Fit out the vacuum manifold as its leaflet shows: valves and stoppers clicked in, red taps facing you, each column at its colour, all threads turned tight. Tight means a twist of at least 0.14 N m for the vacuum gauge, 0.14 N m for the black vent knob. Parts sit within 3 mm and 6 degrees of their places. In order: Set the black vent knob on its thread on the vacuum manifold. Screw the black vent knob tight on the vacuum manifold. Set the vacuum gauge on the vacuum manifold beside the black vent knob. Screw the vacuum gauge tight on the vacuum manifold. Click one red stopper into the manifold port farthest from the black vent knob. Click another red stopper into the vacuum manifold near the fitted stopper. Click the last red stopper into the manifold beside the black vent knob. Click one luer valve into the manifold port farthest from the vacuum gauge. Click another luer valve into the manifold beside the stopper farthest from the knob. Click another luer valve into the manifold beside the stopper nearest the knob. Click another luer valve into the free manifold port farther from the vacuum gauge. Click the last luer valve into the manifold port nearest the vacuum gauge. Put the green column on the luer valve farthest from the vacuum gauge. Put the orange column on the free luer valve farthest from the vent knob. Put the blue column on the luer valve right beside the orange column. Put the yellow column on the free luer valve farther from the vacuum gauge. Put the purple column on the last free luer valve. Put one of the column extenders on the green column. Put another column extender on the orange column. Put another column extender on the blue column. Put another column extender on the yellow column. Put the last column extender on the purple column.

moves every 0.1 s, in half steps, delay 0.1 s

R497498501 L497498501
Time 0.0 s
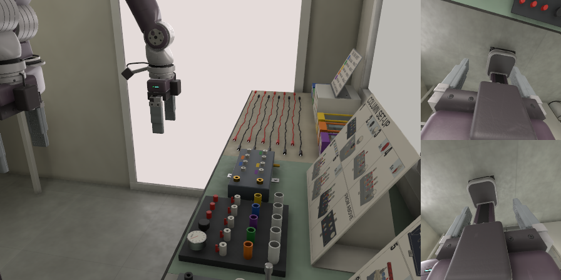C521 R419557388499600500481500402094e384441390 L471575473501600500481500402094e432459478

B502502501
B507508504
B513517508
R504500505 B520525513
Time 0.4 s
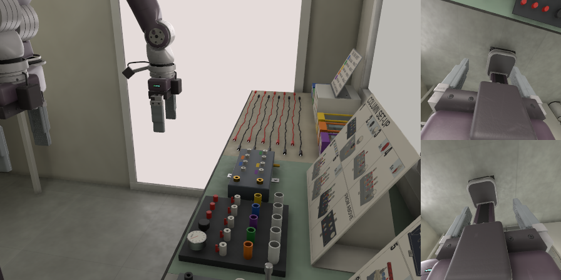C521 R422557391500600500482500402094e388441394 L473574476501600500482500402094e435459482

B526533517
B532540520
B536545522
B539550525
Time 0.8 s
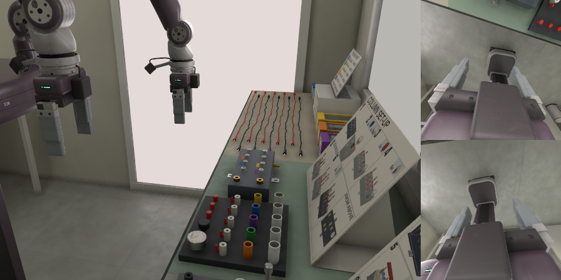C521 R441557409499600500488500401094e406441409 L487575497501600500488500401094e448460500

B541553527
L497498501 B543555528
B543555528
B541554527
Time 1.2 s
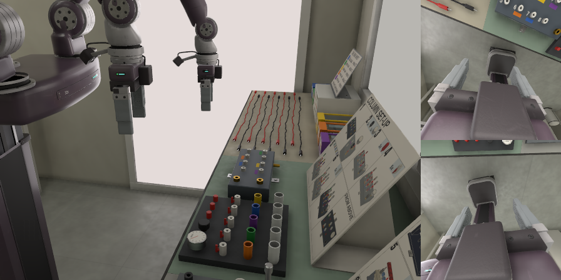C521 R462557432499600500495500400094e424441426 L502575523501600500495500400094e461459520

B540551526
B538547524
B533541521
B528536518
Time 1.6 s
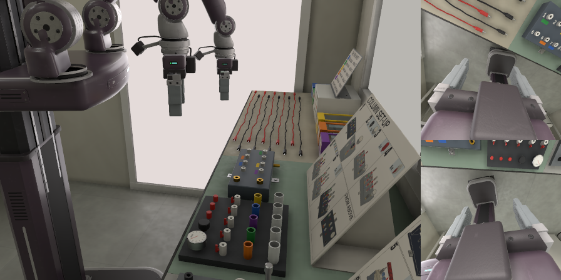C521 R482557458499600500502500400094e445441450 L515575552500600499502499400094e475459546

B522529515
B516521511
B510512506
hold
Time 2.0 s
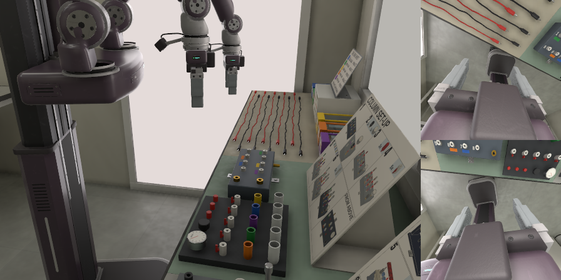C521 R492557474499600499506499400094e457441466 L521575569500600499506499400094e482459563

hold
hold
hold
hold
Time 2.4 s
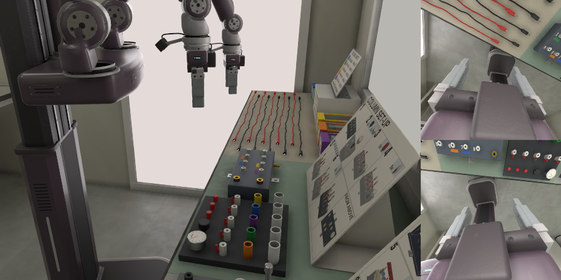C521 R492557472499600500506500400094e458441466 L521575568501600500506500400094e483459563

R502506479500502500460
R502514451500506500460
R501526423500508500460
R502538412498510499484
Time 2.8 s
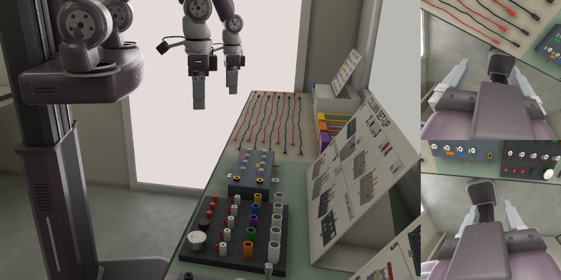C521 R493559467499600500504500400054e459442464 L521575568501600500506500400094e483460563

R504546408498512499500
R503552410498512499500
R503558413498510499500
R503562417497510498500
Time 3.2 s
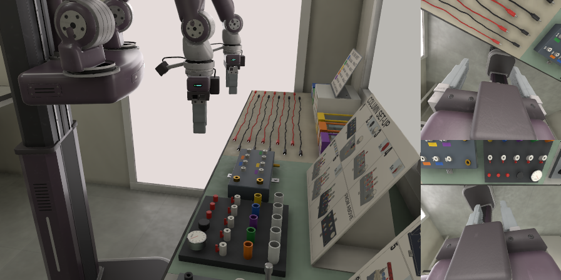C521 R494570448499600501496501400042e467447455 L521575568501600500506500400094e483459563

R502564422497512498500
R500570425498512499500
R501574431498510499500
R499580437497510501500
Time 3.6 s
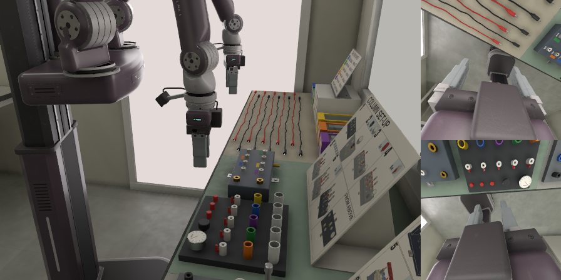C521 R495586431499600501487501401042e478462438 L521575568501600500506500400094e483459563

R499584444497512498500
R500586454497512498500
R499574466498510499500
R498556477498506499500
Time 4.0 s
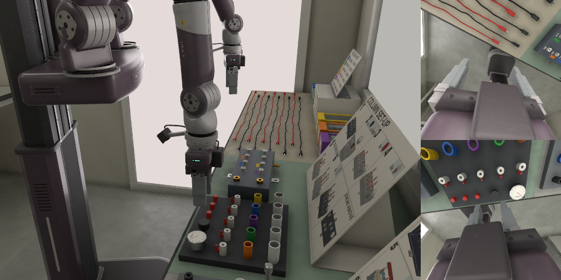C521 R496603421499600500479500402042e484478428 L521575568501600500506500400094e483459563

R498530489
R497510498
hold
R499498502
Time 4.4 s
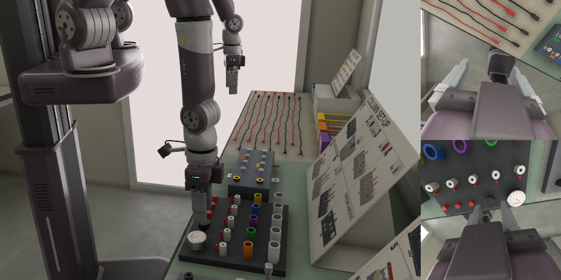C521 R496607419500600500478500402042e485482427 L521575568501600500506500400094e483459563

hold
hold
R497498501
R497496501
hold
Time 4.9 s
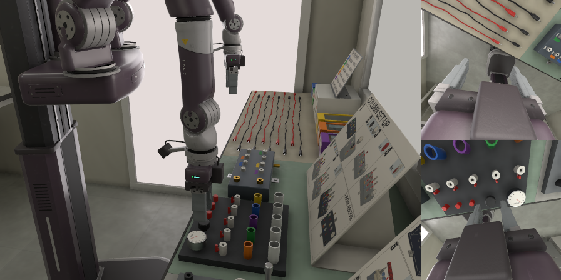C521 R496607419500600500478500402042e484482427 L521575568501600500506500400094e483459563

hold
hold
R499522502500502500500
R501542503
R500544500
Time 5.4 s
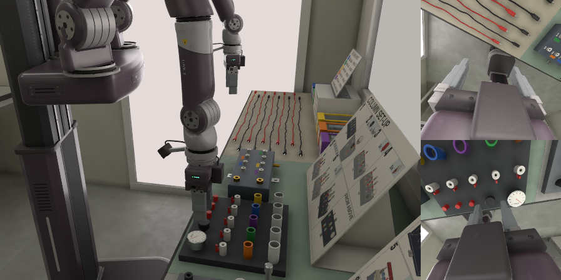C521 R496610420500600500478500403042e486486426 L521575568501600500506500400094e483459563

R500530500
hold
R499502502
hold
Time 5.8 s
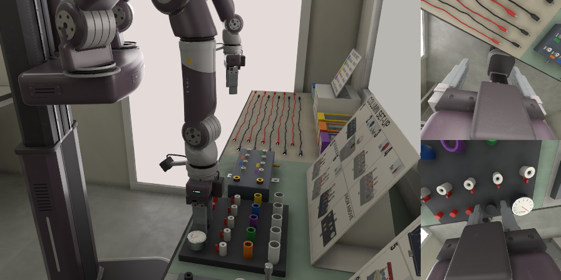C521 R496616419500600500478500403042e487490426 L522575568501600500506500400094e483459563

R497498501500500500478
hold
hold
hold
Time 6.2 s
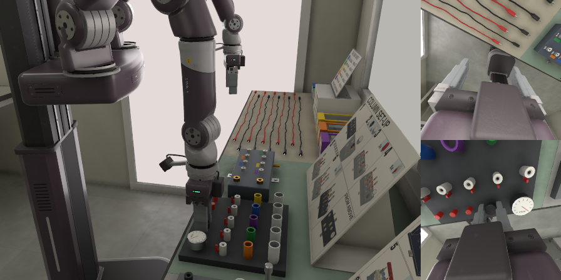C521 R496616419500600500478500403025e486490426 L521575568501600500506500400094e483459563

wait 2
R500472500
R503448507
R516440537
R529448571e521452558 Le498502499
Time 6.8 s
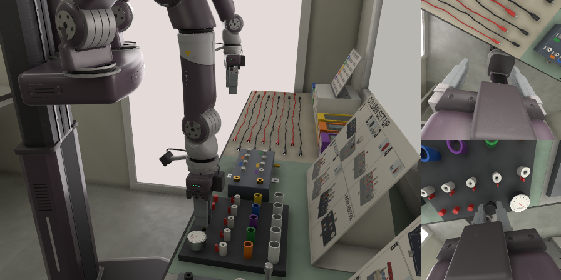C521 R497611420500600500478500403025e486486427 L522575568500600500506500400094e483459563

R539460592e528464572
R542472598503500499500e528478580
R543482601
R544486602
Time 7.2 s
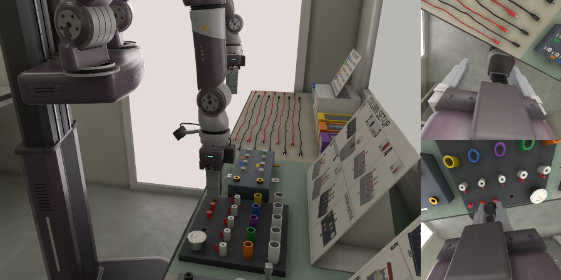C521 R505602439500600500477500403025e492477445 L522575568501600500506500400094e483459563

R544490602
R543494601
R535500584
R528502565
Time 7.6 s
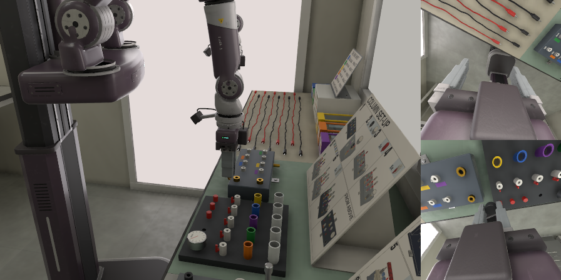C521 R514600459500600500477499403025e495477461 L521575568501600500506500400094e483459563

R514504536
hold
hold
hold
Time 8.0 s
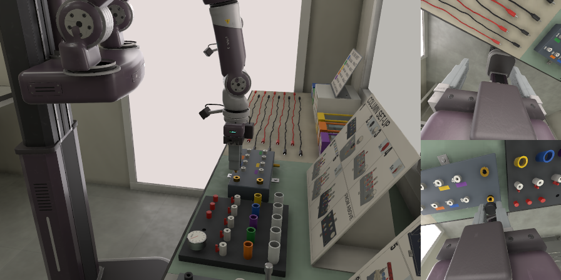C521 R517601466500600500477500403025e496478464 L521575568501600500506500400094e483459563

hold
hold
R500508500
R502518501
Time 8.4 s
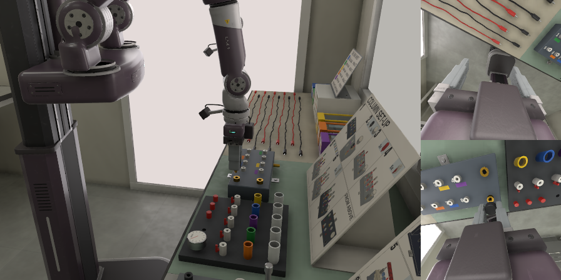C521 R517601465500600500477500403025e496478464 L521575568501600500506500400094e483459563

R502520501
R500516500
R498514499
R498510499
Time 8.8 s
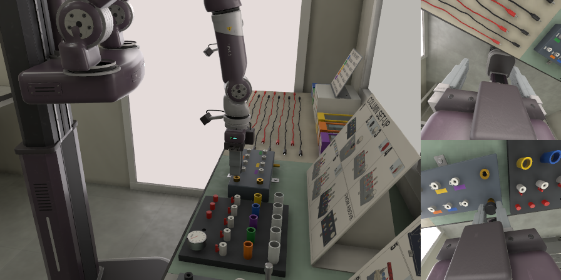C521 R518606466500600500477500403025e497482464 L521575568501600500506500400094e483459563

hold
R497504501
hold
hold
R497504501500542500500
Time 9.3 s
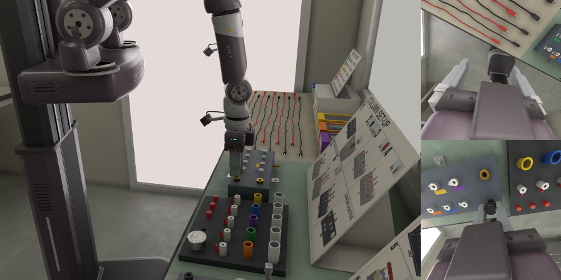C521 R518606466500600500477500403025e498483464 L521575568501600500506500400094e483459563

R497504501500584500500
R497504501500602500500
R497502501500604500500
R497502498501606498500
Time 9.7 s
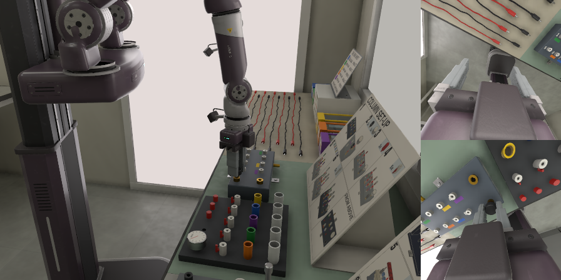C521 R518606466500600500429500430025e498483465 L521575568501600500506500400094e483459563

R497502498501606498500
R497502498500604500500
R494502498502604501500
R494502498503606499500
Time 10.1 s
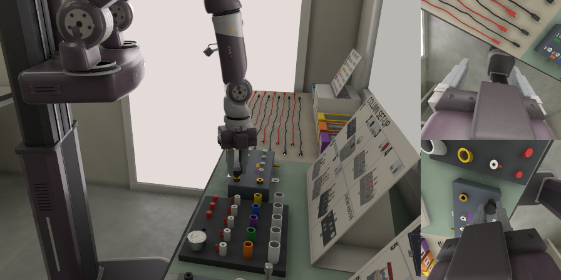C521 R518606466500600499400500497025e497483465 L521575568501600500506500400094e483459563

R494502498500606500500
R494502498500606500500
R492500497502606501500
R491500499502606501500
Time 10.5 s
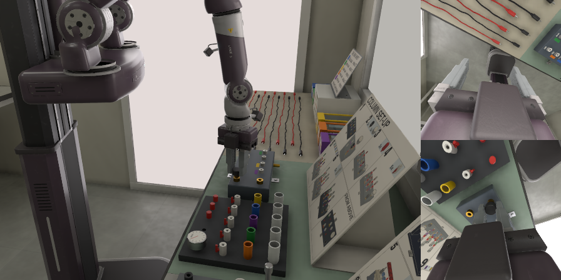C521 R519606466500600500419500559025e497483465 L522575568501600500506500400094e483459563

R491500499502600501513
R491500499501562503500
R496498499500524500500
hold
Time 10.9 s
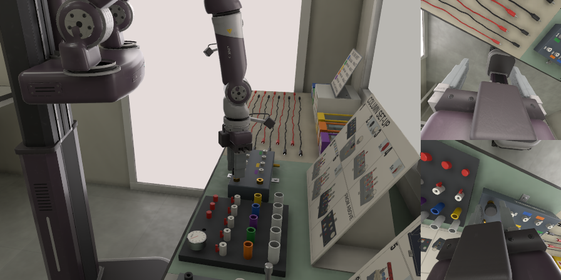C521 R518606465500600500472500596038e497483464 L521575568501600500506500400094e482459563

R500500500500492500500
R500500500500456500500
R498498499500414500500
R497498501498394499500
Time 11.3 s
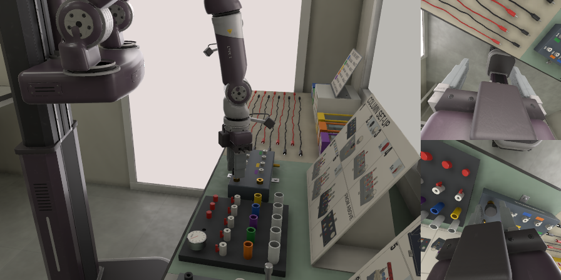C521 R518606466500600500460500592038e498483464 L521575568501600500506500400094e483459563

R497498501498390499500
R497498501500388500500
R500498500500388500500
R498498499500388500500
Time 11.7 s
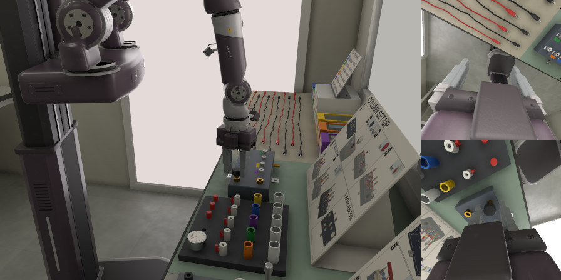C521 R518606466500600500404500527038e497483464 L521575568501600500506500400094e483459563

R498498499498388499500
R498498499498388499500
R497500501499388502500
R497498501499388502500
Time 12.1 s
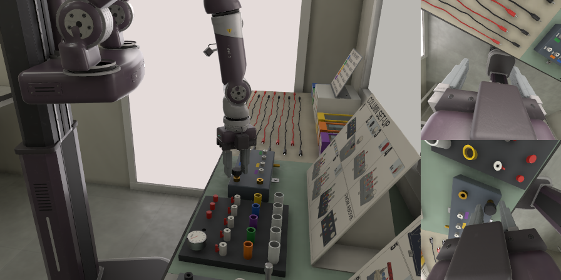C521 R518606465501600500409500458038e497483464 L521575568501600500506500400094e483459563

R500498500500390500500
R500498500498388499500
R498500499498388499500
R497498501500388500500
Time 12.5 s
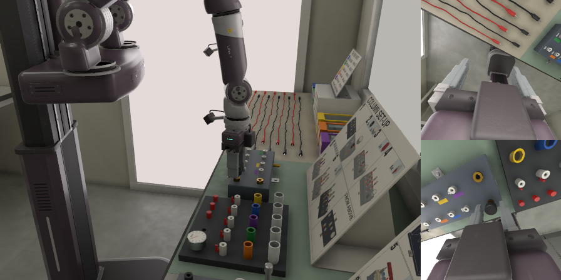C521 R518606466500600500477500403038e497483465 L521575568501600500506500400094e483459563

R497498501500388500500
R498498499500388500500
R498498499498388499500
R498498499498388499500
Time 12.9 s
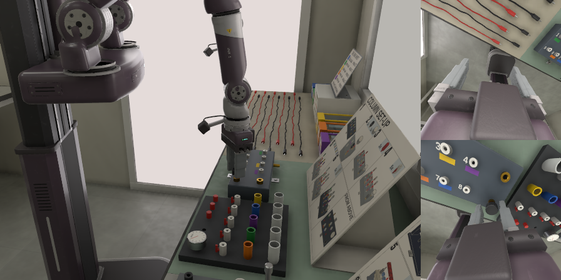C521 R518606466500600500555500417038e497483464 L521575568501600500506500400094e483459563

R497500501498390499500
R497500501499388502500
R497498501499388502500
R498498499500388500500
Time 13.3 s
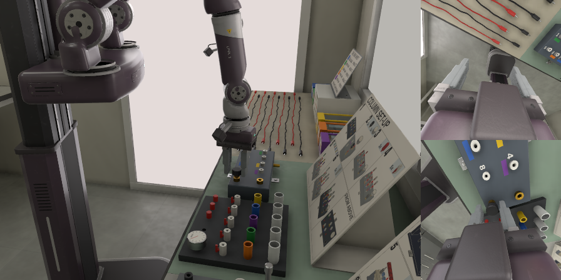C521 R518606466499600500598501482038e497483464 L521575568501600500506500400094e483459563

R498498499498388499500
R498498499498388499500
R500498500500388500500
R500498500500388500500
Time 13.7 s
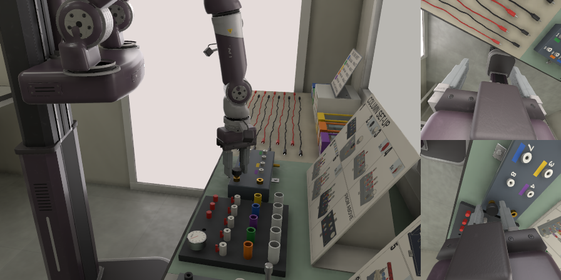C521 R518606466500600500580501560038e498483465 L521575568501600500506500400094e483459563

R498498499500396500500
R497498501500434500500
R497498501501476498500
R498498499501496498500
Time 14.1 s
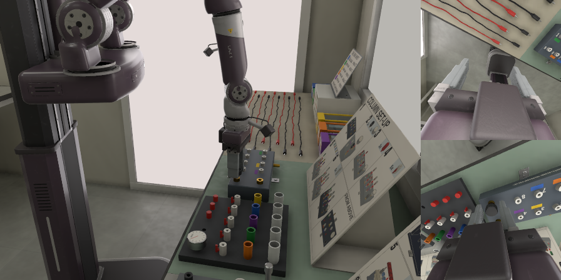C521 R518606466499600500533500594038e498483465 L521575568501600500506500400094e483459563

R498498499500500500482
hold
hold
hold
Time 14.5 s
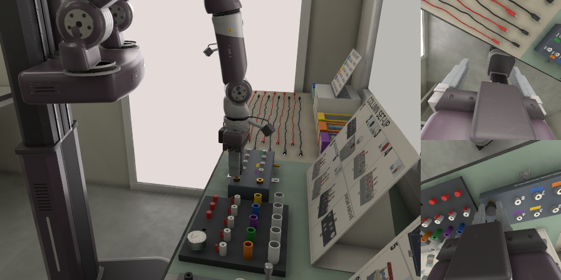C521 R518606466500600500533500594024e498483464 L521575568501600500506500400094e483459563

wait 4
R497500498
hold
hold
R497500498500546500500
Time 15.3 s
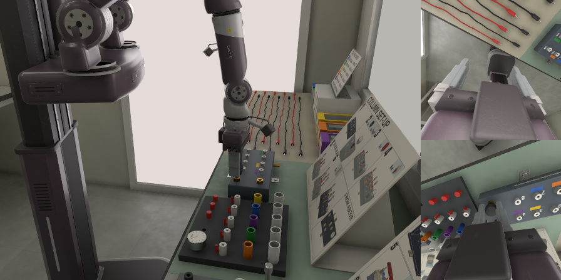C521 R518606466500600500533500594024e498483464 L521575568501600500506500400094e483459563

R496500499500590500500
R497500498500610500500
R497500498500614500500
R495500497500614500500
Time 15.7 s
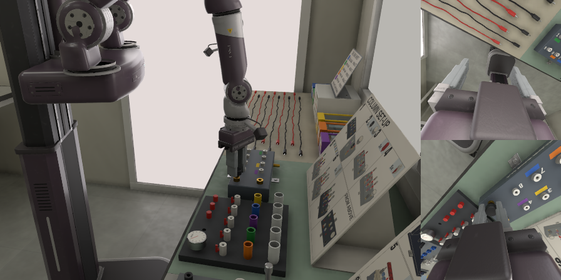C521 R518606466500600500575500567024e498483465 L522575568501600500506500400094e483459563

R495500497503612499500
R493500496503612499500
R493500496500614500500
R492500497499614502500
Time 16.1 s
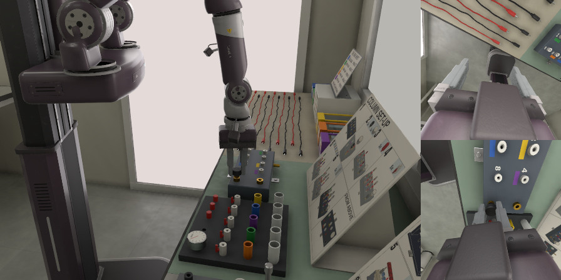C521 R519606466501600501598500482024e498483464 L522575568500600500506500400094e482459563

R491500496501614503500
R491500496502612501500
R489500498502612501500
R489500498501614503500
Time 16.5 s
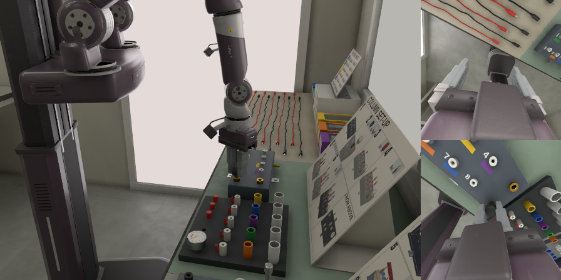C521 R519606466501600500563500422024e498483464 L522575568500600500506500400094e482459563

R489500498501614503500
R488500499503614502500
R488500499503612502500
R488500499503614502500
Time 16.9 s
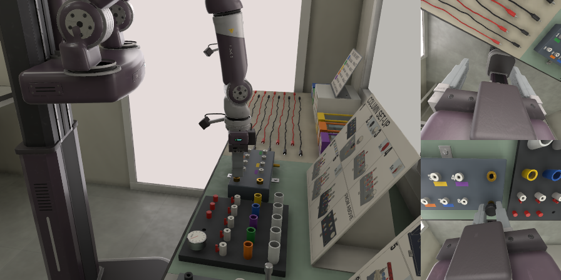C521 R519606465501600500487500401024e498483464 L522575568500600500506500400094e482459563

R487500501502614504500
R489500502503612502500
R489500502502614501500
R491500503502614501500
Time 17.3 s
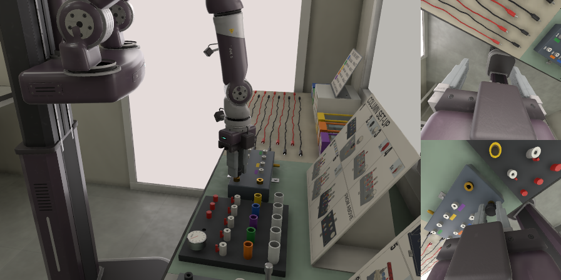C521 R519606465501600500419501441024e498483464 L522575568500600500506500400094e482459563

R491500503502612501500
R491500503502612501500
R492500504502612501500
R493500503503614499500
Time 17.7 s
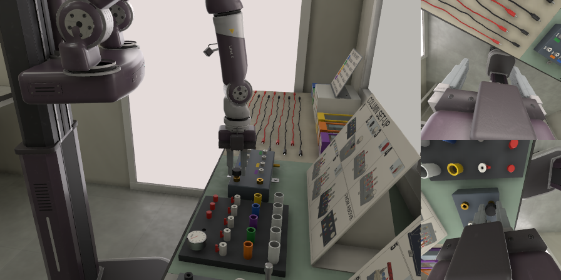C521 R518606465500600499402501518024e498483465 L521575568501600500506500400094e482459563

R493500503503614499500
R493500503503612499500
R493500503502606501514
R496500502502570501500
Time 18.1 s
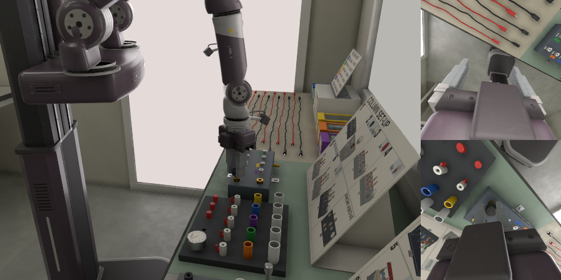C521 R518606465500600499453501588027e498483464 L521575568501600500506500400094e483459563

hold
hold
R498498499500492500500
R497498501500456500500
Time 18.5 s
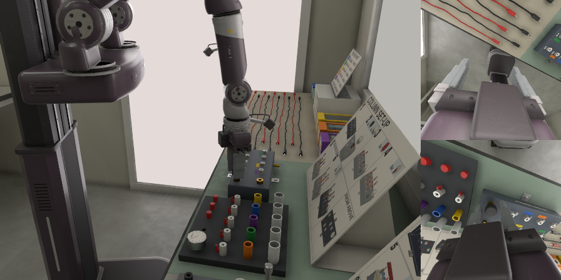C521 R518607465500600500472500596038e498483464 L521575568501600500506500400094e483459563

R497498501500414500500
R497498501500394500500
R498498499498388499500
R498500499498388499500
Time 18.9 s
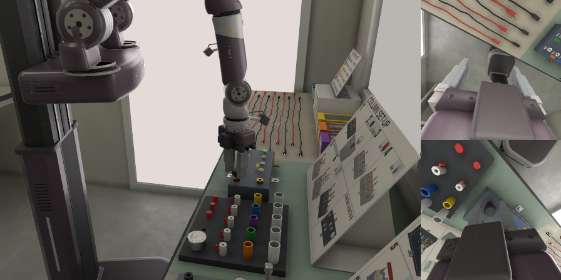C521 R518607466500600500429500571038e498483464 L521575568501600500506500400094e483459563

R498500499500388500500
R500498500500388500500
R500498500500388500500
R497498501500388500500
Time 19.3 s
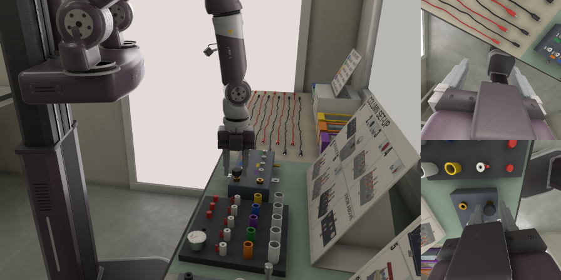C521 R518607465500600500400500497038e498483464 L521575568501600500506500400094e483459563

R497498501500388500500
R498498499498390499500
R498498499498388499500
R497498501500388500500
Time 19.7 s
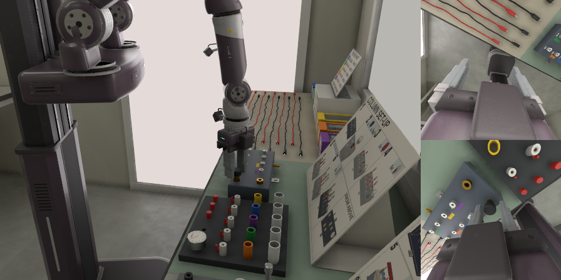C521 R518607465500600500433500426038e498483464 L521575568501600500506500400094e483459563

R500498500500388500500
R498500499498390499500
R498500499498388499500
R497498501497388501500
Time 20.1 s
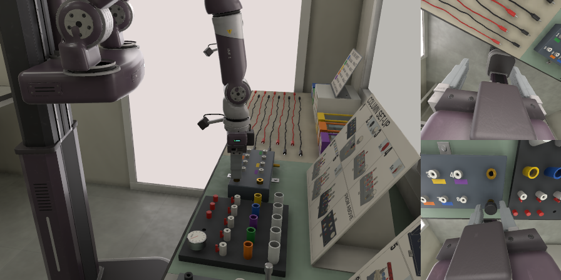C521 R518607465500600500508500400038e498483464 L521575568501600500506500400094e483459563

R498498499499388502500
R498498499500390500500
R498498499500388500500
R497498501498388499500
